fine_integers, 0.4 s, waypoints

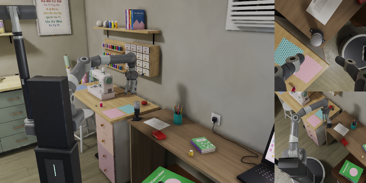R 617 -382 284, -3 -6 -100, -99 17 2, 74, tips 0 -50 176, 30 123 159, 0 47 178, -30 123 159. Base. Camera -1233 -630 902, 94 11 -32, 11 -99 -1
61719,-38240,28386,19887,-23572,392,7416,0,-5028,17613,3034,12292,15864,0,4718,17801,-3034,12292,15864,0,0,0

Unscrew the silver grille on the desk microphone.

62495,-41200,25400,19212,-24605,-364,7391,0,-4973,17612,3034,12489,15679,0,4718,17800,-3034,12489,15679,-9,0,-1
